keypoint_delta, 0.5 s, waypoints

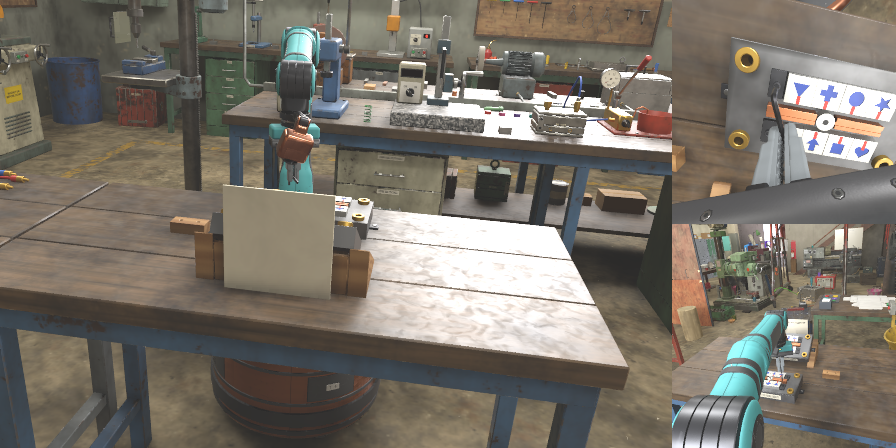R -80 412 1355, 0 100 -1, 96 0 27, 4. Base. Camera 524, 2 36 93, 100 -5 0

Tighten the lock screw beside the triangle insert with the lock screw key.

R504512501504499500495499502 B500500500
